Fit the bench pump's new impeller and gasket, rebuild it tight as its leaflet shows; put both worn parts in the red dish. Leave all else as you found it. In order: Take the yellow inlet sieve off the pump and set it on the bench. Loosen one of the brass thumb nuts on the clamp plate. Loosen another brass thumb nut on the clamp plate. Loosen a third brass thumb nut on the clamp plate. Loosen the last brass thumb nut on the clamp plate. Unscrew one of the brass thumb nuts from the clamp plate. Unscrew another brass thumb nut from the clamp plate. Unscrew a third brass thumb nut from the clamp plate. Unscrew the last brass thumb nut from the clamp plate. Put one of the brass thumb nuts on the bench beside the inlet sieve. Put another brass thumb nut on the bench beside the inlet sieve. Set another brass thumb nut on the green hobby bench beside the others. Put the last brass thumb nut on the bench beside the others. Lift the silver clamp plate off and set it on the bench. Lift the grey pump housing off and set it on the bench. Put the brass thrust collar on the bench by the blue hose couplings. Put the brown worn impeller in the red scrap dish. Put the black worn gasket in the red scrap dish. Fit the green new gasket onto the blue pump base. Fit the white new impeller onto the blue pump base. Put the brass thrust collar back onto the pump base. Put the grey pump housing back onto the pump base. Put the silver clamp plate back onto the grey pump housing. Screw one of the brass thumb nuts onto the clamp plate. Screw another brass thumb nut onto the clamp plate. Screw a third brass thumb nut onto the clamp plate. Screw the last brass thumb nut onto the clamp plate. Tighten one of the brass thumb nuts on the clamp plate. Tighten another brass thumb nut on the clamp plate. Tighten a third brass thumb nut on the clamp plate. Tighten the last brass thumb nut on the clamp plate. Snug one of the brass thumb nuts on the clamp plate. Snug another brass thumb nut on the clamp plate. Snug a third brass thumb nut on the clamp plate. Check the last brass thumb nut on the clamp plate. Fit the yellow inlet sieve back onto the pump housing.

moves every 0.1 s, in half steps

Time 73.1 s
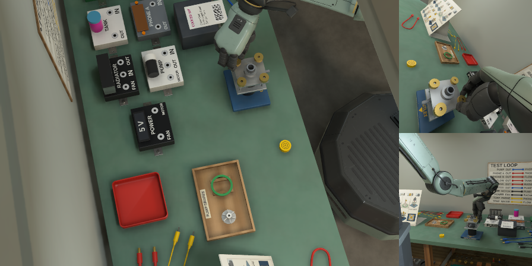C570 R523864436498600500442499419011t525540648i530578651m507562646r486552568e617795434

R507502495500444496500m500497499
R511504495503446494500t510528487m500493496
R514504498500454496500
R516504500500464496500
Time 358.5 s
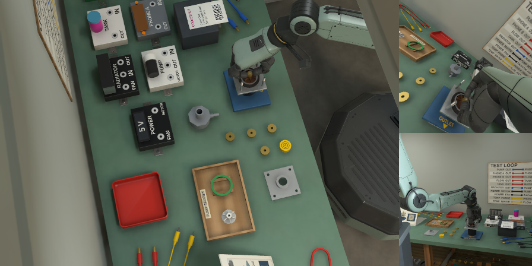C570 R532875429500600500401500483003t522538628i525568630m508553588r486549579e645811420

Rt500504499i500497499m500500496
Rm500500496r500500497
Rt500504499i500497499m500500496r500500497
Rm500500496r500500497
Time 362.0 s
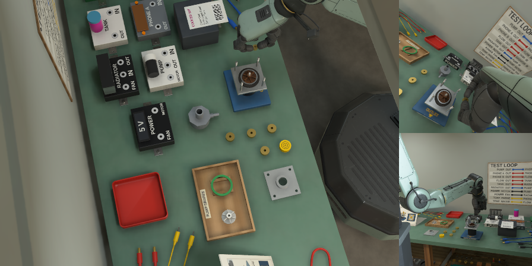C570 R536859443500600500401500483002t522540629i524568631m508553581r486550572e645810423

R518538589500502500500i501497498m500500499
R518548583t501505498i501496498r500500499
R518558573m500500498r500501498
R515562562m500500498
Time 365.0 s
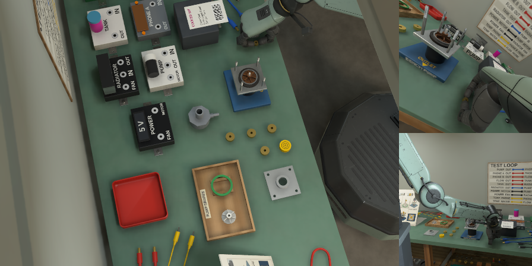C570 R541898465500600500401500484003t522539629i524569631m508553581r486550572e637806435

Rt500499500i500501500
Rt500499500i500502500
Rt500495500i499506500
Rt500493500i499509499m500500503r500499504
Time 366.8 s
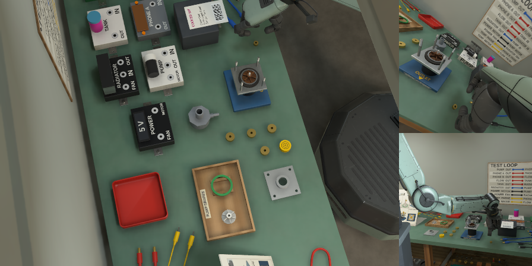C570 R541880465500600500401500485022t522527629i522585630m508552590r486548579e643808432

R493428475
R489424454
R486430432
R482438417
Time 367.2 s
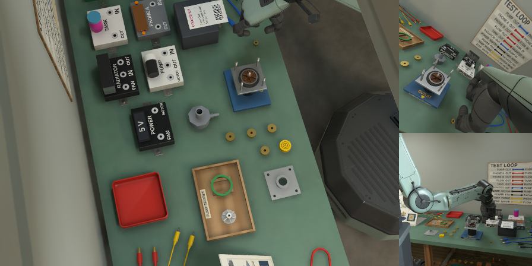C570 R538864454500600500401500485022t522528629i522585630m508552590r486548579e645810428

R480450409500498500500
R479464405
R480488409498498500500
R483510421
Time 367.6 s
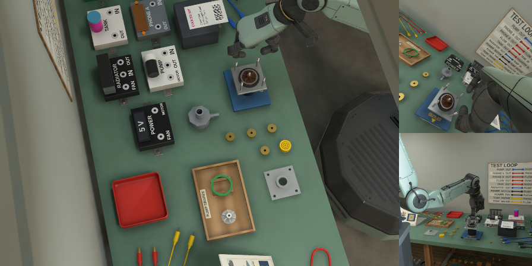C570 R534859433500600500401500484022t522528629i522585630m508552590r486548579e646811422

R490524450498498500500
R496530479
R498520496
R500506500
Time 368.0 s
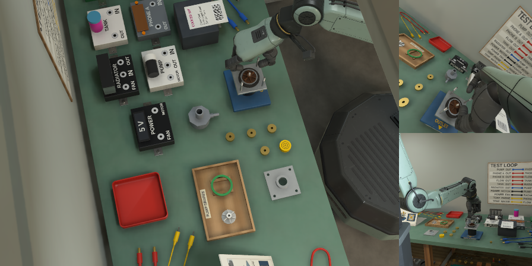C570 R533864429500600500401500483022t522528629i522585630m508552590r486548579e646811420

hold
hold
hold
hold
hold
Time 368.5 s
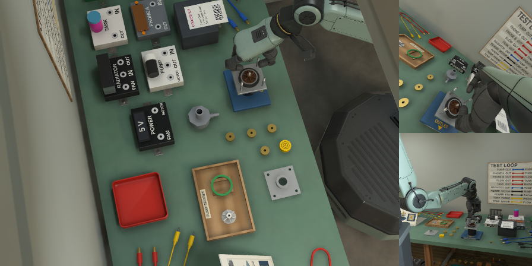C570 R533863428500600500401500483022t522528629i522585630m508552590r486548579e646811420

R502522500
R502544500
R500552500
R500550500
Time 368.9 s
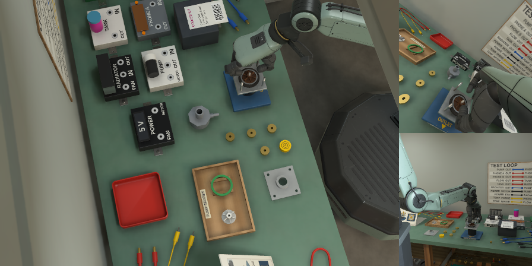C570 R533873429500600500401500483022t522528629i522585630m508552590r486548579e646811420

R500542500
R500530500502500500500
R502514500
R502504498500500500500
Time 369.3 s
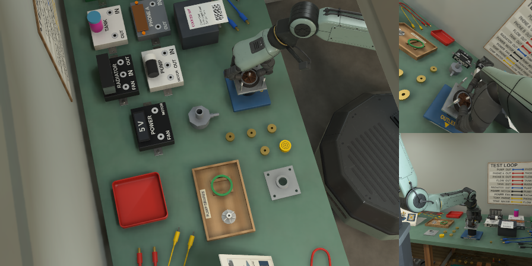C570 R533878429500600500401500483022t522528629i522585630m508552590r486548579e645811420

Rr500500501
hold
Rt500502500i500498500
Rt501505500i501495500
hold
Rt500503500i501495500
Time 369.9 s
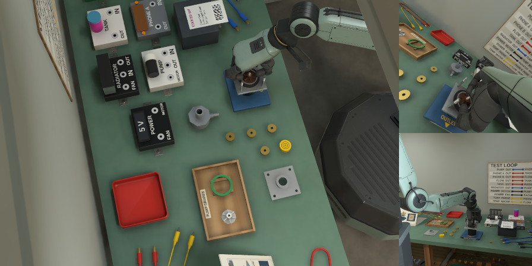C570 R533878429500600500401500483017t522531629i523582630m508552590r487548580e645811420

Ri501495500
Rt499501500i500495500
Rt500502500i500495500
Rt500503500i500495500
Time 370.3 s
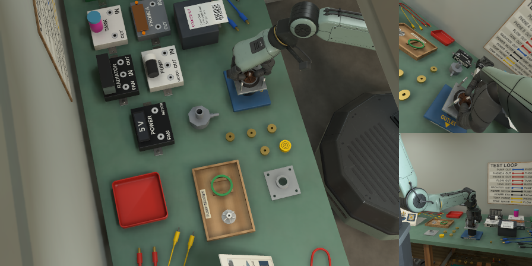C570 R533878429500600500401500483012t522533629i524576630m508552590r487548580e645811420

Rt500504500i500495500
Rt500504500i501495500
Rt500504500i501495500
Rt500504500i500499500
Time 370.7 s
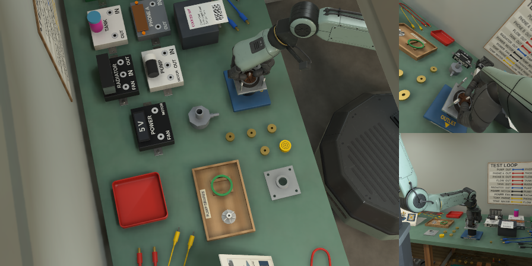C570 R533878429500600500401500483007t522537629i524572631m508552590r487548580e645811420

Rt501499499i500499499
Rt501501498i500496498m500500499r500500499
R500502500t501503498i501494497m500500496r500500496
Rt501506498i501493497
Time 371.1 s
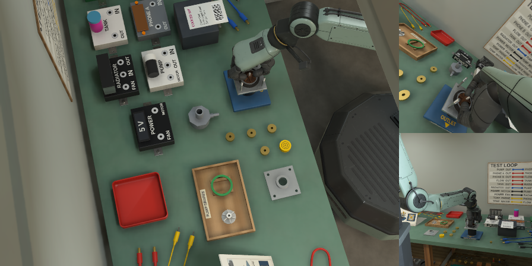C570 R533878429500600500401500483007t522536629i524572631m508553588r487548579e645811420

Rm500500496r500500496
Ri501493497m500500496r500500497
Rm500500496r500500497
Rm500500496r500500497
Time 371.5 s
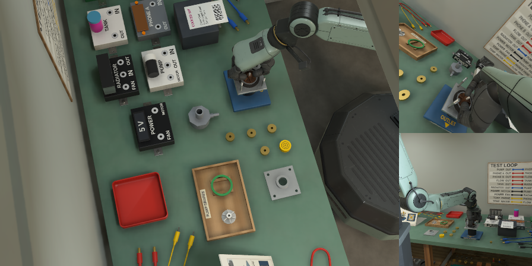C570 R533878429500600500401500483007t522537629i524572631m508553583r487548574e645811420

Rm500500496r500501497
hold
Rm500500497r500501497
Rm500500497r500501497
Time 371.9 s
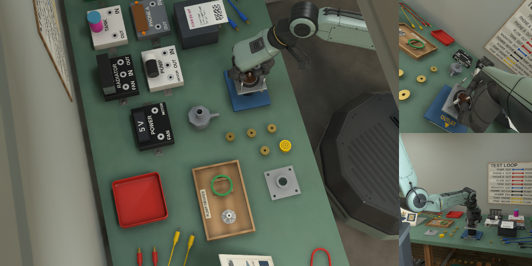C570 R533878429500600500402500483007t522537629i524572631m508553580r487550571e645811420

hold
Ri501492497m500501497r500501498
hold
R500500500
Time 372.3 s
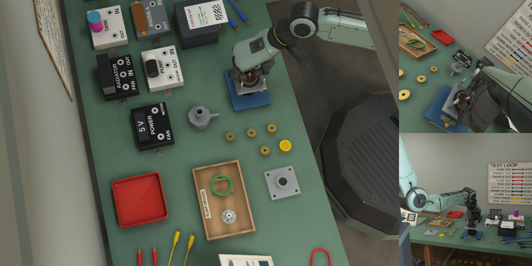C570 R533878429500600500402500483008t522537629i524572631m508554576r487551568e645811420

R500498500
R500496500
R500492500t501507497r500501499
R502488500
R502484500t501505498i501494497
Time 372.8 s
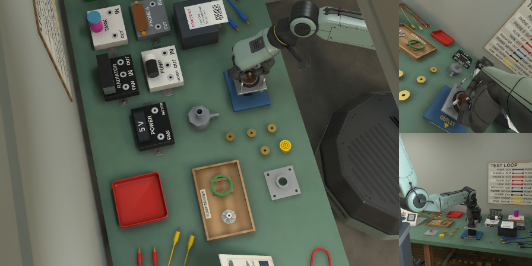C570 R533876429500600500402500483007t521537629i524572632m508554576r487552567e645811420

R500474500t501506498i501493497
R500464500i501493496
R502460500i501493497
R502464500t501504498i501495497m500499501r500500501
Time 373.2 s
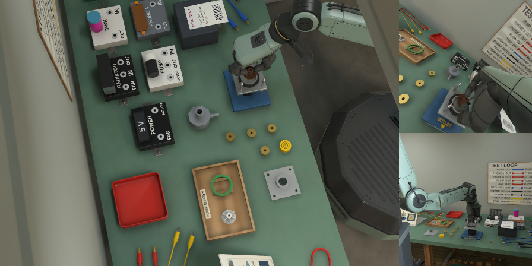C570 R533869429500600500401500483007t522536629i524571632m508554576r487552567e646811420

R500478500m500499503r500499503
Ri501496498m500499504
Rr500499503
hold
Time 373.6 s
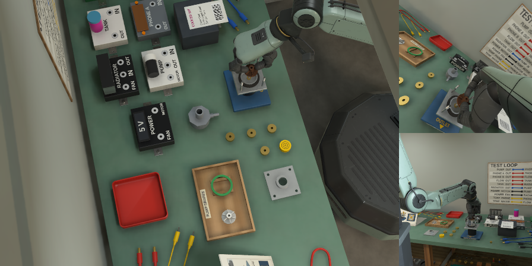C570 R533867429500600500401500483007t522536629i524571632m508553579r487551570e646811420

hold
hold
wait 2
R500482500
R498462498
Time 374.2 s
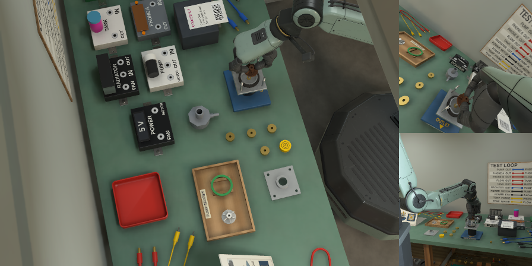C570 R533865429500600500401500483007t522536629i524571632m508553580r487550571e646811420

R487450488500506500500
R473444477500510500500
R456448463500514500500t501505498i501495498m500500501
R445460451500516498500m501500500
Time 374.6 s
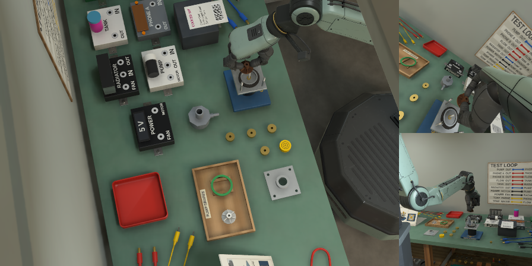C570 R527854424500600500401500490007t522536629i524571632m508553580r487550571e641809419

R446478449500514498500t501506497i501494497m500500498r500500498
R453494456500510500500t501507497i501493497m500501497r500501498
R469508470500508502500m500501497r500501497
R484516484500506502500i501492496
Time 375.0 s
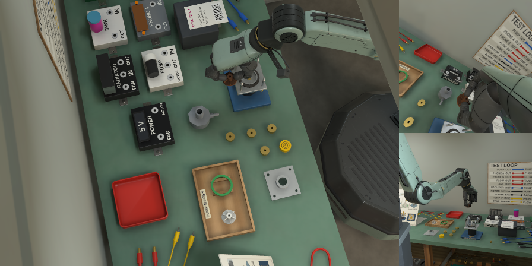C570 R517852414501600500400501499007t522536629i524571632m508554577r487551569e632806415

R495512493t501508497m500500499
R498502498t501506497i501494497
Rt501504498i501496498m500500501r500500501
Rm500499502r500499502
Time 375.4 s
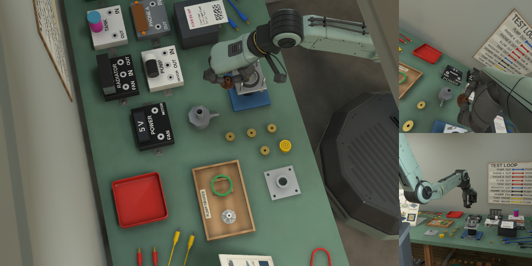C570 R516853413500600500400500500007t522536629i524571632m508554576r487551568e632806415

Rm500499503r500499503
Rm500499503 B507500500
B519500500
B532500500
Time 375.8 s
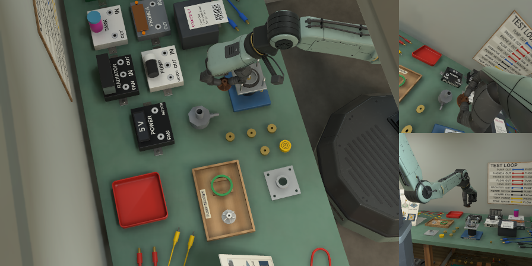C570 R512852411499600500400499500007t522536629i524571632m508553580r487550571e629806413

B541500500
B548500500
B552500500
B551500500
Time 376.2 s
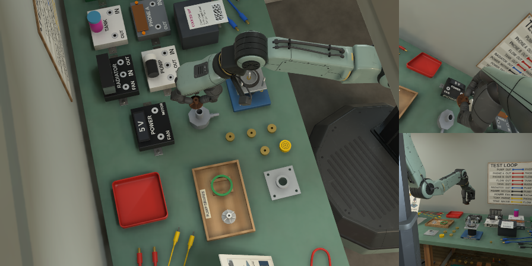C570 R493853398500600500400500500007t522536629i524571632m508553580r487550571e612806401

B546500500
B539500500
B528500500
B515500501
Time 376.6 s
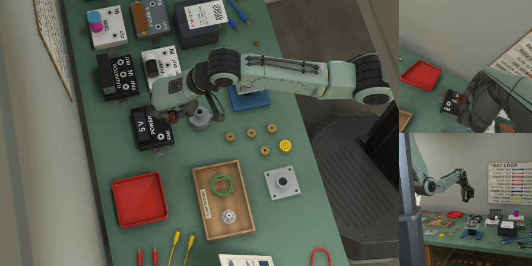C570 R480854389500600500400500500007t522536629i524571632m508553580r487551571e597806392

hold
hold
hold
hold
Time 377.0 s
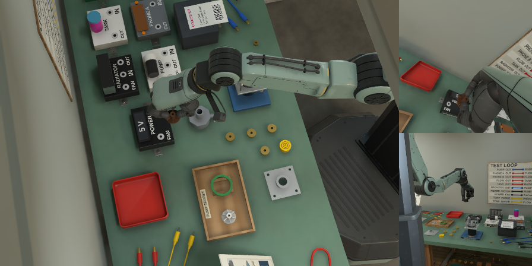C570 R481853390500600500400500500007t522536629i524571632m508553580r487551571e596806391

hold
hold
hold
hold
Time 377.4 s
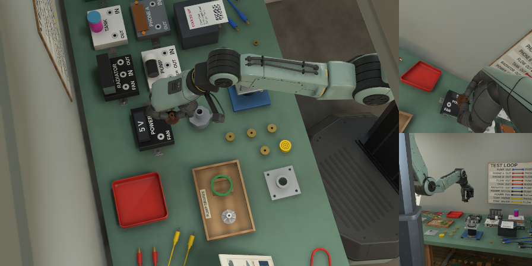C570 R481853389500600500400500500007t522536629i524571632m508553580r487551571e596806391

hold
hold
Re498512500
R500498500e498520500
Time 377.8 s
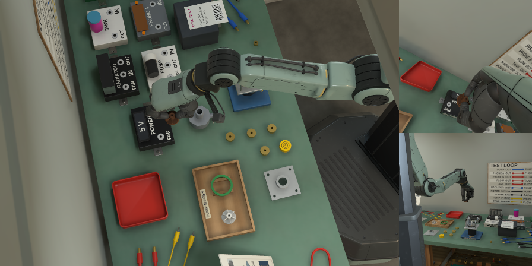C570 R481854389500600500400500500007t522536629i524571632m508553580r487551571e596807391

Re496522500
Re494524499
Re494528499
Re492530501
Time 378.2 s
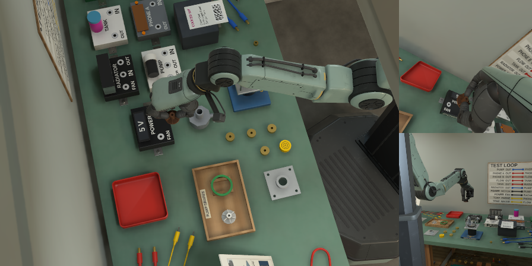C570 R481853389500600500400500500007t522536629i524571632m508553580r487550571e595812391

Re492532501
Re490534501
Re488534501
Re488534501
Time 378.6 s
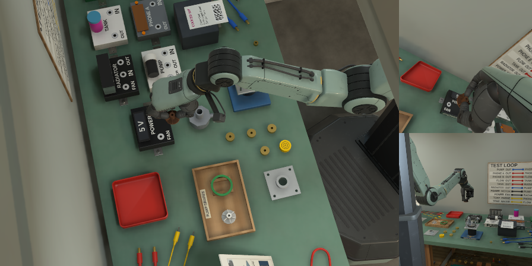C570 R481853389500600500400500500007t522536629i524571632m508553580r487550571e594820391

Re486534500
Re486534500
Re486534500
Re484532500
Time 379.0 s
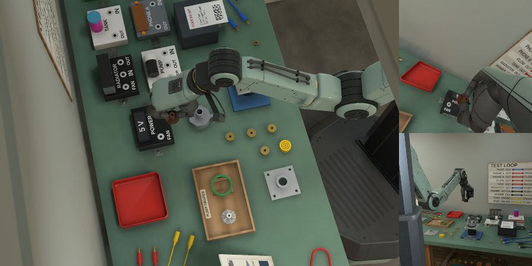C570 R481853389500600500400500500007t522536629i524571632m508553580r487550571e591828391

Re486528500
Re488524501
R500502500e490520501
Re492516501
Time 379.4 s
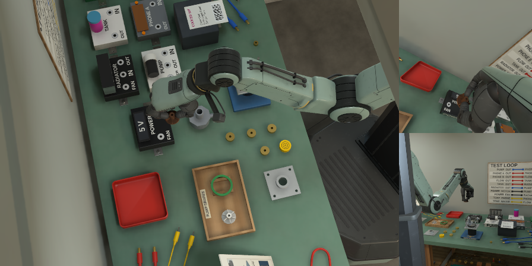C570 R481853389500600500400500500007t522536629i524571632m508553580r487550571e588834391

hold
Re496508500
hold
hold
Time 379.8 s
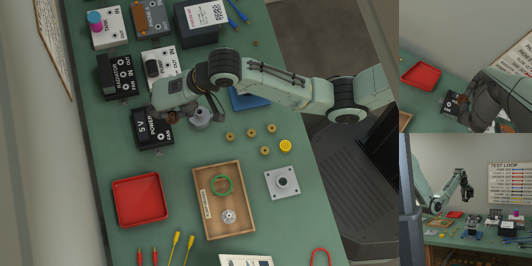C570 R481853389500600500400500500007t522536629i524571632m508553580r487550571e587836392

hold
hold
R492488487
R480478469500502500500
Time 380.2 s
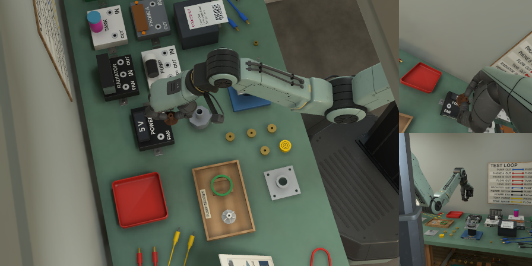C570 R479851387500600500400500500007t522536629i524571632m508553580r487550571e586835391

R466492448500504500500
R454514430500506500500
R449534425500506500500t501505498i501495498r500500501
R449546425500506500500
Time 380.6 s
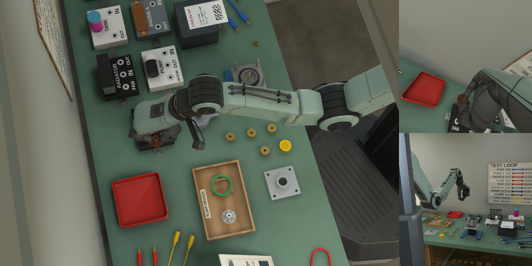C570 R471854374501600500400501504007t522536629i524571632m508553580r487550571e579830385

R452556428500506502500t501506497i501494497m500500498r500500499
R456562432500506502500t501507497m500501497r500501497
R463570441500506502500i501493496
R468572450500506504500t501508497i501492496m500501498r500501498
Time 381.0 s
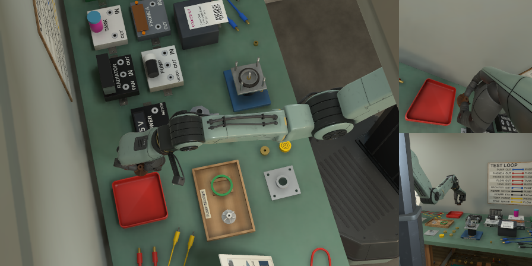C570 R460870358502600500400502509007t522536629i524571632m508554577r487551569e574825377

R480570465
R488560482500502502500m500500499r500500499
R497550494500502502500m500500499
R500536500
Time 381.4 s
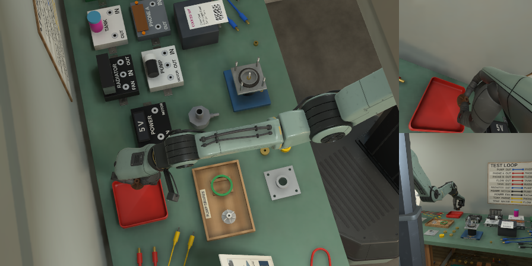C570 R457882354501600500401501510007t522536629i524571632m508554576r487552568e571823375

R502520502
Rt501506497i501494497
R500500500t501504498i501496498m500500501r500500501
Rm500499503r500499502
Rr500499503
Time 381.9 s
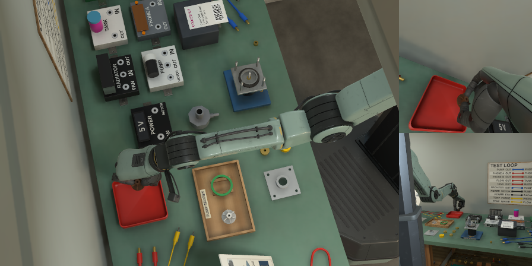C570 R457884355500600500401500511007t522536629i524571632m508554577r487551569e572823375

Rm500499503
hold
hold
R496518502
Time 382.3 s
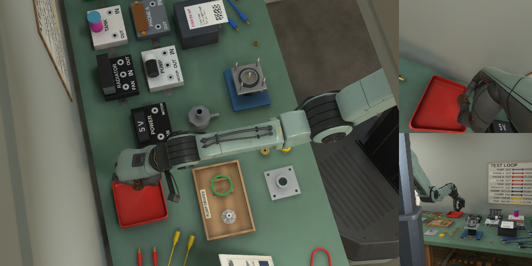C570 R457884355500600500401500510007t522536629i524571632m508553580r487551571e572823375

R492536501
R494542501t501505498i501495498m500500501r500500501
R498540500i501495497m500501500
R502534500t501506497i501494497m500501499r500500499
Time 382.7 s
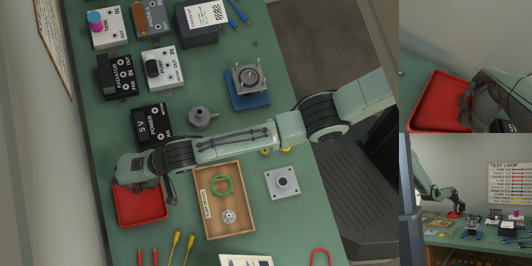C570 R456893355501600500401501510007t522536629i524571632m508553580r487551571e569821375

R502522500t501507497m500501497r500501498
R500510500t501506497m500500497r500501497
Rt501504498i501496498m500500499r500500499
Rm500499501r500499501
Rm500499502r500499502
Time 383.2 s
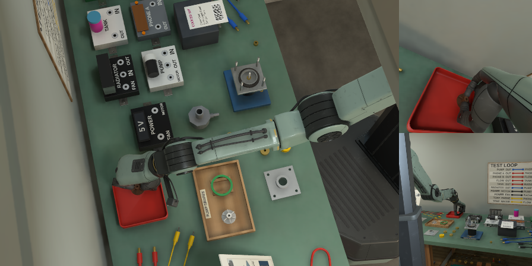C570 R456895355500600500401500510007t522536629i524571632m508553578r487551570e569820374

Ri500497498
Rt500501500i500499500m500501500r500500499
Rt500499500i500501500m500501498r500501498
hold
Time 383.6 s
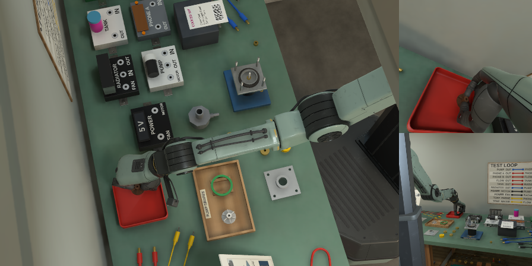C570 R456895355500600500401500510008t522536629i524572632m508554578r487551569e569820374

Rt500499500i500501500m500500499
Rt500498500i500502500
Rt500496500i500504500
Rt500494500i499508499m500499504r500499503
